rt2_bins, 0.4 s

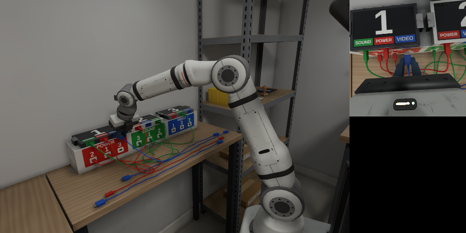R 692 -15 131, 47 -19 -87, -37 -93 0, 18. Camera 94 611 481, 44 -84 -31, -89 -45 -5

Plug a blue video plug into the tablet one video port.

0 135 125 128 126 126 128 255
